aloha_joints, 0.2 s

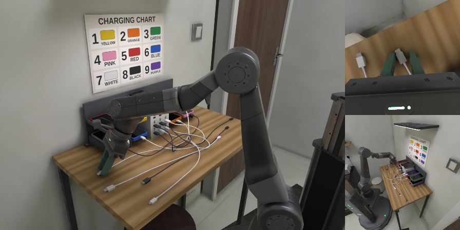R joints 37 29 78 26 54 -57, 528 -323 865, 50 7 -87, 14 -99 0, 31. Torso joints 258. Camera 550 414 1384, -31 -86 -41, -94 34 2
[0.639, 0.508, 1.357, 0.453, 0.937, -0.990, 0.28, 0.258]

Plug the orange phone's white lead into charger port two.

[0.638, 0.509, 1.358, 0.453, 0.936, -0.989, 0.00, 0.258]
